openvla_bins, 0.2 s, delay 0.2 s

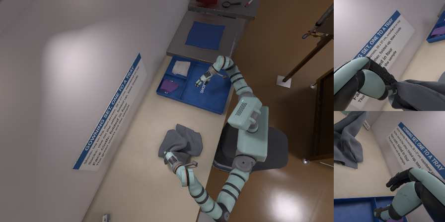R 244 -182 1119, -10 46 88, -91 31 -26, 49, tips 12 9 104, 18 70 105, 3 71 105. L 13 251 911, -15 14 98, 67 74 0, 0, tips 10 -32 104, 18 -42 105, 4 -44 105. Base. Camera 1213, -10 -38 -92

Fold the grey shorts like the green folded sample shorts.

128 128 128 128 128 128 156 128 128 128 128 128 128 128 128 128 133 117 128 131 124 127 0 128 128 128 128 128 128 128 128 128 128 128 128
